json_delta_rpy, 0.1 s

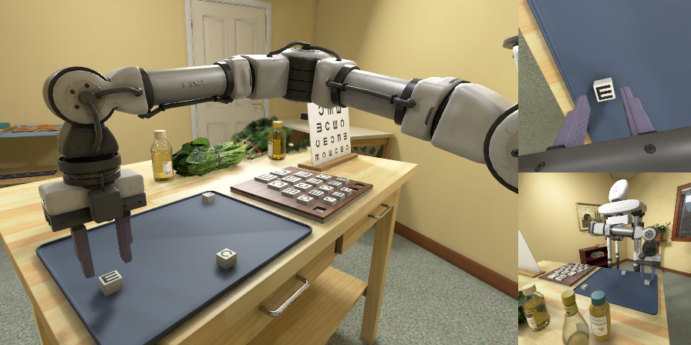R 672 312 52, 0 0 -100, -6 -100 0, 39. Base. Camera 284 430 288, 63 -72 -29, -75 -66 1

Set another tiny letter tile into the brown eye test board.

{"arm": {"position": {"x": 0.2, "y": 0.0, "z": -2.1}}}
